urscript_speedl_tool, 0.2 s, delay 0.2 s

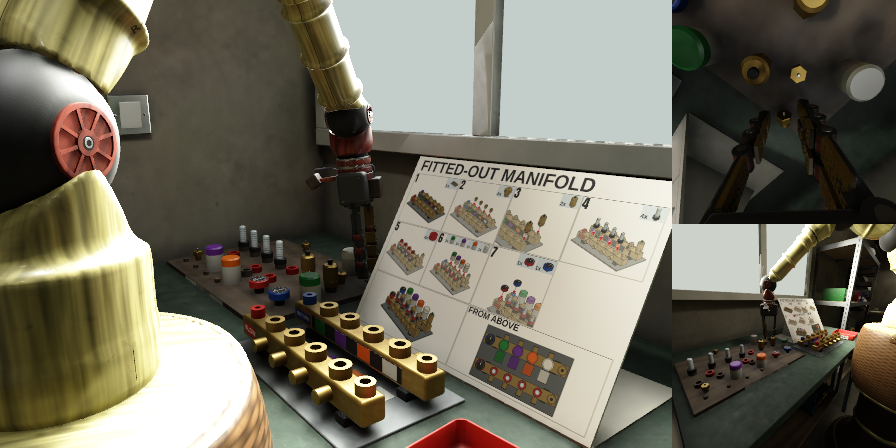R 45 308 991, 8 100 -3, 23 1 97, 34. Base. Camera 1215, -1 22 97, 100 3 0

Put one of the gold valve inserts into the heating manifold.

speedl(in_tool([0.001, -0.001, 0.037, 0.00, 0.00, 0.00]), a=5)
rq_move(189)
set_base([0.000, 0.000, 0.00])
